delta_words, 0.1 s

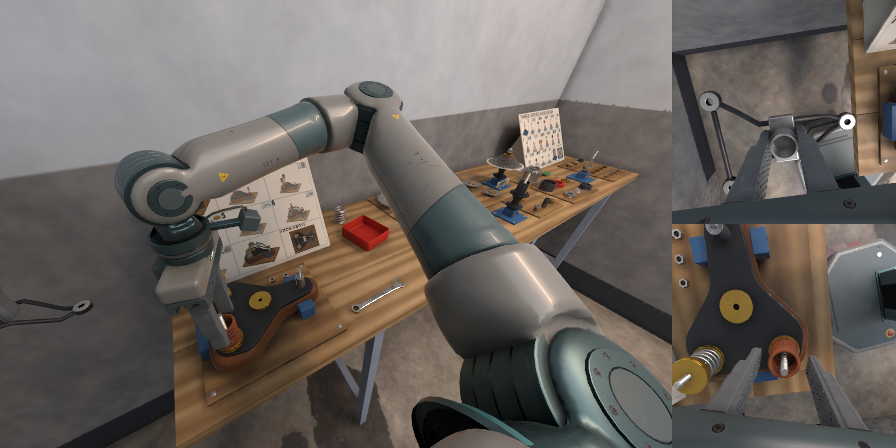R -195 379 245, 0 100 0, 25 0 -97, 58. L -497 304 205, 0 100 0, 86 0 51, 30. Base. Head -38 35. Camera 487, 0 57 82, 100 0 0

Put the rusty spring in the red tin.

R down 15 tipaway 0 L up 1 tipaway 0 close 30 B500500500 E500500
